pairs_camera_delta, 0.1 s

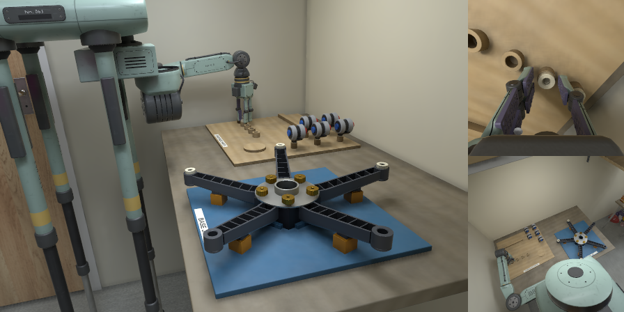R 42 -168 1499, 6 93 35, -69 -22 69, 37. Base. Camera 419, -6 -94 -35

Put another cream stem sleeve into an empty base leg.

position x=+0 y=-1 z=+0 rotation rx=+0.0 ry=+0.0 rz=-0.1 grip=-37 | base forward=+0 left=+0 turn_left=+0.0
